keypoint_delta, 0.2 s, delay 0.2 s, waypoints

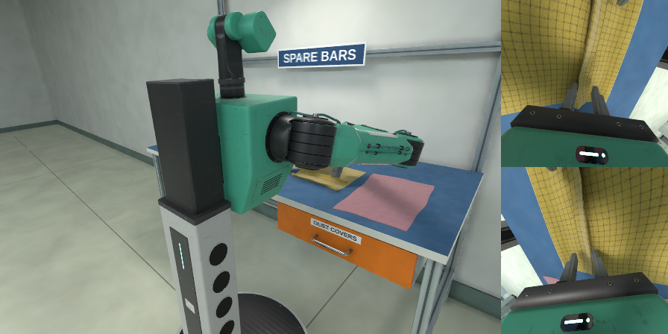R 364 501 1149, -31 90 -29, 66 43 62, 28. L 269 502 1254, -31 90 -30, -65 -43 -62, 28. Base. Camera 1332, -2 36 93, 100 5 0

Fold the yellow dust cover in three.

R499485500502500500502500500 L500485500500500500500500500 B500499500
